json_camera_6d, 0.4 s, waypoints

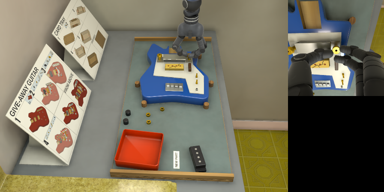R 209 -185 1428, 6 75 66, 99 6 -15, 8, tips 0 -19 159, 15 18 161, -15 5 158. Base. Camera 911, -5 -74 -67
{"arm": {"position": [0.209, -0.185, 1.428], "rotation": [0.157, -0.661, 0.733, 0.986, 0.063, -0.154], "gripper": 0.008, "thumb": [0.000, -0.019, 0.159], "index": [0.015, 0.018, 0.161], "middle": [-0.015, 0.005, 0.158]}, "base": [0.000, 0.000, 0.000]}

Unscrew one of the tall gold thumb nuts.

{"arm": {"position": [0.216, -0.185, 1.430], "rotation": [-0.598, -0.510, 0.618, 0.800, -0.430, 0.419], "gripper": 0.000, "thumb": [0.000, -0.012, 0.156], "index": [0.015, 0.009, 0.157], "middle": [-0.015, 0.005, 0.158]}, "base": [0.000, 0.000, 0.000]}
